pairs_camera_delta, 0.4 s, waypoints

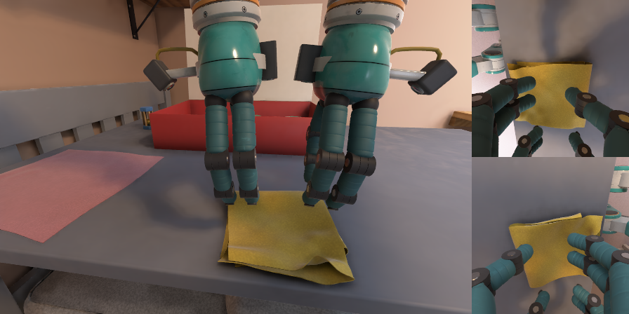R 91 27 231, -11 94 33, -14 31 -94, 38, tips 0 -28 146, 12 27 147, -12 27 147. L 7 25 230, 10 95 30, 15 -32 94, 32, tips 0 25 146, 12 -24 147, -12 -24 147. Base. Head 8 22. Camera 970, 0 -93 -37

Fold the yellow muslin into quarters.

R: position x=+4 y=-1 z=+38 rotation rx=-3.4 ry=-0.6 rz=+0.1 thumb thumb_x=+0 thumb_y=+0 thumb_z=+0 index index_x=+0 index_y=+0 index_z=+0 middle middle_x=+0 middle_y=+0 middle_z=+0 | L: position x=+3 y=-1 z=+41 rotation rx=-3.4 ry=+0.3 rz=+0.7 grip=+1 thumb thumb_x=+0 thumb_y=+0 thumb_z=+0 index index_x=+0 index_y=+0 index_z=+0 middle middle_x=+0 middle_y=+0 middle_z=+0
